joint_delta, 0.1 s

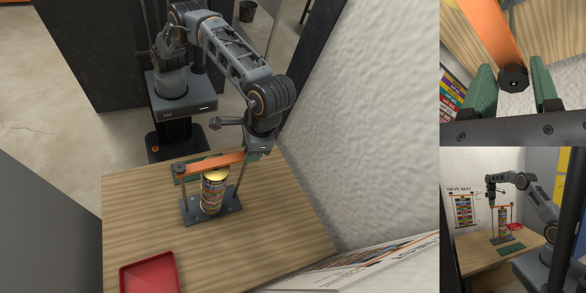R joints -12 38 56 1 86 116, 604 121 358, -1 1 -100, -97 24 2, 39. Torso joints 486. Base. Camera 852 -89 807, -52 25 -82, 33 94 8

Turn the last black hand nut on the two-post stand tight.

R500501487500513501505 B500500500
